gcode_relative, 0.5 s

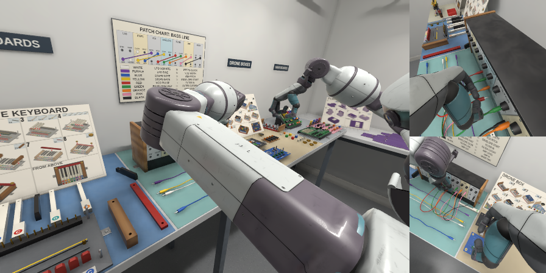R 625 -400 237, -22 16 -96, 98 7 -21, 8, tips 24 38 133, 26 78 135, 9 54 92. L 840 -122 93, 33 -32 -88, 0 -94 34, 0, tips 24 -45 133, 28 -68 135, 9 -56 78. Base. Camera 226 441 450, 70 -62 -36, -64 -76 7

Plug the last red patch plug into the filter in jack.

T1 G91 G1 X0.0 Y0.0 Z0.0 A0.0 B0.0 C0.0 S8.0
T2 G91 G1 X18.4 Y0.7 Z0.3 A0.0 B1.8 C0.0 S0.0
